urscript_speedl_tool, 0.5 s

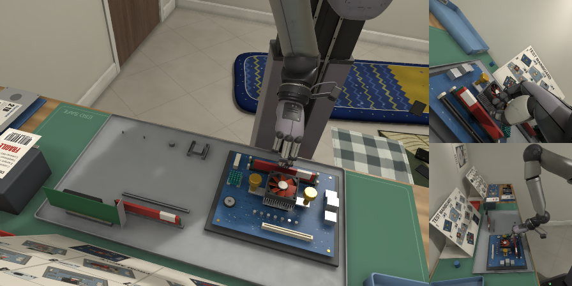R 169 480 414, -8 97 -24, -21 -26 -94, 7, tips 12 30 104, 20 50 105, 5 50 105, -8 37 47. Base. Camera 1361, 4 73 69, 100 -6 0

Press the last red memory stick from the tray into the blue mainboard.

speedl(in_tool([-0.169, 0.113, 0.006, -0.17, -0.47, -0.03]), a=5)
rq_move(204)
set_thumb([0.000, -0.012, 0.000])
set_index([-0.001, 0.007, 0.000])
set_middle([0.000, 0.008, 0.000])
set_ring([0.000, -0.005, 0.015])
set_base([0.000, 0.000, 0.000])
